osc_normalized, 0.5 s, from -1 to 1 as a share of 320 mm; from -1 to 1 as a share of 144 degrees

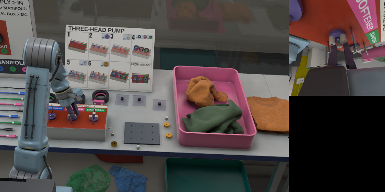R 440 -81 99, -20 -35 -91, 87 -50 0, 16. Camera -809 -322 1177, 79 -3 -61, 1 -100 5

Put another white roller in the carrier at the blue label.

[-0.014, -0.174, 0.166, 0.077, -0.034, 0.072, 0.48]
